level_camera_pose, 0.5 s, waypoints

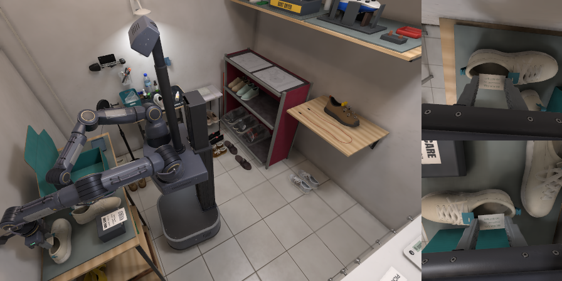R -710 958 542, -7 100 -3, -85 -7 -52, 42. L -764 957 362, 0 100 0, -49 0 87, 42. Base. Camera 1094, -3 70 71, 100 4 0
R323739385493600497415493448042 L309739340500600500451500587042 B500500500

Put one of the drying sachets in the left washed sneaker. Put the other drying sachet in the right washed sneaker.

R322752385494600496415493448039 L309752339500600500453499588039 B500500501
